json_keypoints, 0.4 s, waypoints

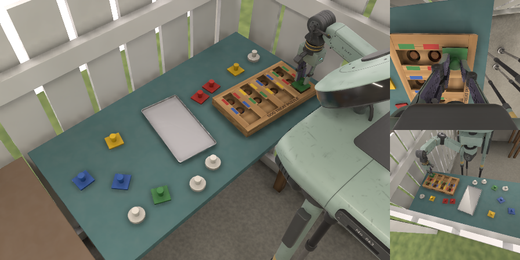R 515 -368 86, 0 -1 -100, -100 2 0, 21. Base. Camera -24 569 996, 50 -38 -78, -61 -80 0
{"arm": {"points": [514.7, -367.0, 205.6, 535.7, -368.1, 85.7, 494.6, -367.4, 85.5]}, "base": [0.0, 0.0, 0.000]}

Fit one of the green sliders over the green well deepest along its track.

{"arm": {"points": [515.0, -366.2, 188.1, 533.3, -367.3, 68.2, 497.8, -366.6, 68.1]}, "base": [-0.1, 0.0, 0.000]}
